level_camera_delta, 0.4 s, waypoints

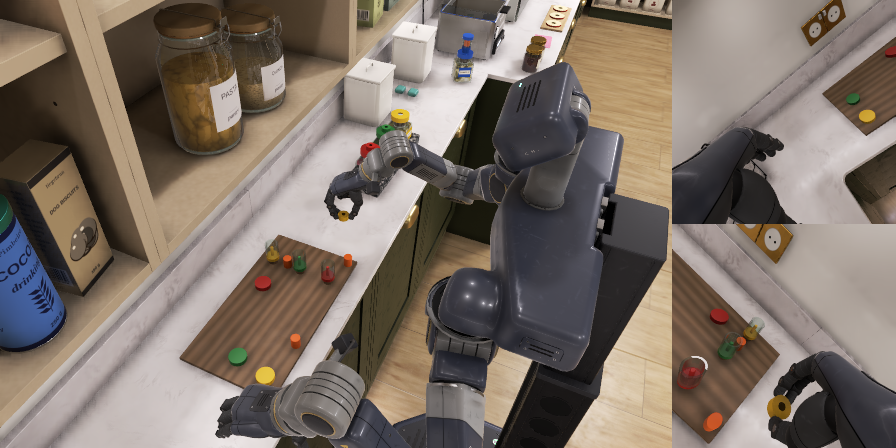R 21 909 1014, 0 100 0, -96 0 27, 20, tips 15 30 124, 23 66 125, 6 66 125, -10 43 56, -22 41 51. L -102 788 386, 0 100 0, 90 0 -44, 96, tips 15 12 123, 21 -106 124, 4 -106 125, -13 -107 122, -28 -104 102. Base. Camera 1047, 0 68 73, 100 0 0

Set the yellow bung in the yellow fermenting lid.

R552484642500522500485t501511497i499495499m500495498r500500500l501499501 L500500500
